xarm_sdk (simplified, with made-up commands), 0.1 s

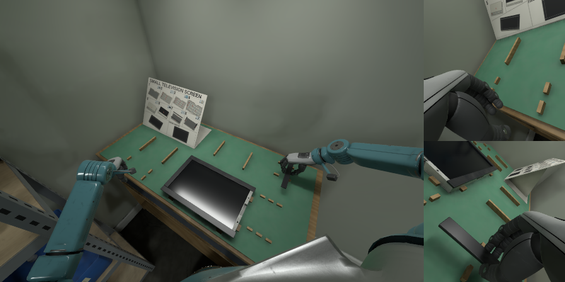R 385 -474 66, 3 2 -100, 75 66 3, 17, tips 15 29 124, 24 61 125, 6 62 125. L 561 229 92, 5 1 -100, -98 -17 -5, 28, tips 15 -25 124, 24 -68 125, 7 -68 126. Base. Head -17 45. Camera 111 -24 663, 67 -21 -71, -29 -96 0
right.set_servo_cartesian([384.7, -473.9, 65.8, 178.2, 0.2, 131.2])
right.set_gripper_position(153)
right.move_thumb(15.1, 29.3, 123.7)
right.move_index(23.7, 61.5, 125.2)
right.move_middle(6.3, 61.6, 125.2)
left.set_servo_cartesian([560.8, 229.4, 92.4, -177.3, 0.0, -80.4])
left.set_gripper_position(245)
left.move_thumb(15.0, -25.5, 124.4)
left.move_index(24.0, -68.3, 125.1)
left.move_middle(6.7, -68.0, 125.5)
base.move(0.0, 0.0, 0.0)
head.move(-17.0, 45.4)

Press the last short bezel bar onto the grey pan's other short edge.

right.set_servo_cartesian([366.6, -417.6, 66.9, 178.1, 0.0, 131.3])
right.set_gripper_position(20)
right.move_thumb(16.5, 42.2, 120.1)
right.move_index(22.6, 54.7, 123.2)
right.move_middle(6.0, 55.1, 122.6)
left.set_servo_cartesian([560.7, 229.2, 92.3, -177.3, 0.0, -80.4])
left.set_gripper_position(248)
left.move_thumb(15.2, -25.6, 124.4)
left.move_index(24.0, -68.8, 125.5)
left.move_middle(6.8, -67.9, 125.6)
base.move(-0.1, -0.1, 0.0)
